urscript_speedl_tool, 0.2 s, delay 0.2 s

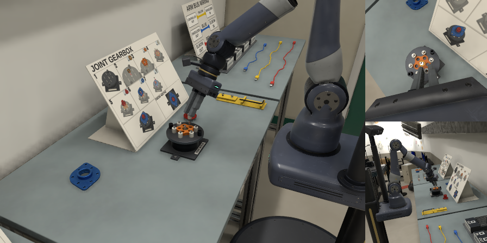R 24 471 861, -42 86 -29, -58 -1 82, 13. Base. Camera 584, 0 51 86, 100 0 0

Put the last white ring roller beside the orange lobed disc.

speedl(in_tool([0.002, 0.006, 0.004, 0.00, 0.00, 0.00]), a=5)
rq_move(237)
set_base([0.000, 0.000, 0.00])
